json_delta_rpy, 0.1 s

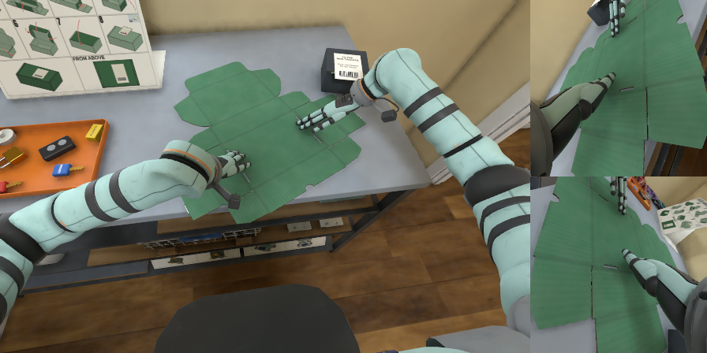R 554 -255 822, -3 -7 -100, 26 96 -8, 23, tips 47 87 62, 22 118 85, 3 127 88. L 422 28 821, -8 3 -100, -90 42 9, 25, tips 47 -87 63, 23 -121 81, 3 -129 85. Base. Head -8 50. Camera 161 -12 1303, 49 -9 -87, -14 -99 2

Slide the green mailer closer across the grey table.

{"right": {"position": {"x": -0.5, "y": 0.0, "z": -3.7}, "grip": 0.27}, "left": {"position": {"x": -0.8, "y": -0.4, "z": -3.1}}}
